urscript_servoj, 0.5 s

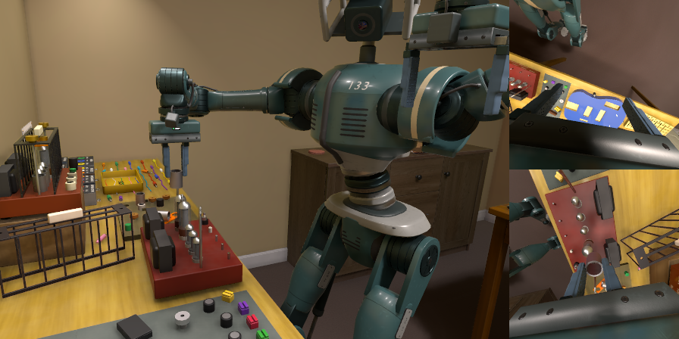R joints 84 42 -74 103 -92 103 -19, 457 -182 213, 0 0 -100, 98 -20 0, 29. L joints 23 126 11 122 -41 99 -148, 252 332 408, 0 0 -100, 0 100 0, 110. Torso joints 415. Base. Camera 767 612 437, -54 -80 -25, -83 56 2
servoj([1.4739, 0.7390, -1.2991, 1.7922, -1.5975, 1.7924, -0.3276]) # right
rq_move(188) # right
servoj([0.3999, 2.2052, 0.1925, 2.1298, -0.7241, 1.7247, -2.5819]) # left
rq_move(0) # left
set_torso([0.415])
set_base([0.000, 0.000, 0.0000])

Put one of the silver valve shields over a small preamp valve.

servoj([1.3935, 0.6232, -1.3885, 1.7964, -1.6920, 1.6798, -0.2157]) # right
rq_move(254) # right
servoj([0.4014, 2.2034, 0.1907, 2.1314, -0.7250, 1.7241, -2.5813]) # left
set_base([0.000, 0.000, -0.0004])
